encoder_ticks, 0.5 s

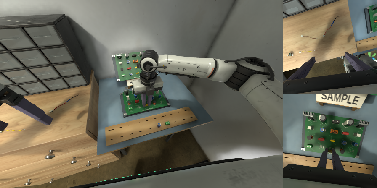R joints 82 26 -85 98 -97 92 64, 445 -81 899, -1 0 -100, 13 -99 0, 18. L joints 88 80 -66 125 -77 108 -133, 330 350 1036, 0 0 -100, 0 -100 0, 128. Torso joints 366. Base. Head -8 49. Camera 147 -11 1332, 65 -9 -75, -14 -99 0
2976,2346,1076,3168,945,3095,2781,18,3051,2959,1299,3470,1170,3280,531,128,366,0,0,2048,1957,2605

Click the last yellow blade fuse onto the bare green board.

2972,2349,1072,3158,937,3088,2769,0,3051,2959,1299,3470,1170,3281,532,128,366,0,0,2048,1957,2604
